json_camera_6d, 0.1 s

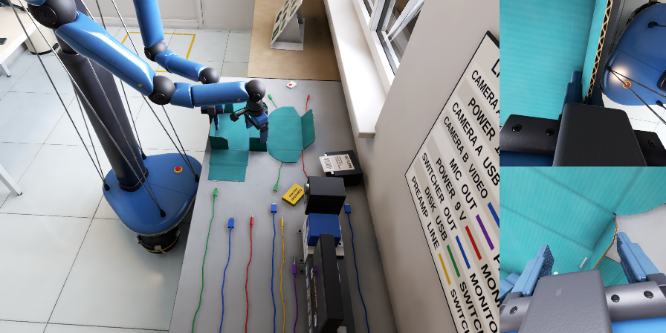R 27 -137 1315, 4 56 82, 57 67 -48, 89. L -152 -176 1427, 4 80 60, -100 -1 8, 7. Base. Camera 1720, 1 -66 -75
{"right": {"position": [0.027, -0.137, 1.315], "rotation": [0.823, -0.486, 0.294, 0.566, 0.668, -0.483], "gripper": 0.089}, "left": {"position": [-0.152, -0.176, 1.427], "rotation": [-0.071, 0.598, -0.799, -0.997, -0.014, 0.078], "gripper": 0.007}, "base": [0.000, 0.000, 0.000]}

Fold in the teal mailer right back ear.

{"right": {"position": [0.029, -0.132, 1.307], "rotation": [0.651, -0.631, 0.422, 0.756, 0.489, -0.436], "gripper": 0.089}, "left": {"position": [-0.153, -0.171, 1.433], "rotation": [-0.081, 0.593, -0.801, -0.996, -0.029, 0.079], "gripper": 0.000}, "base": [0.000, 0.000, 0.000]}
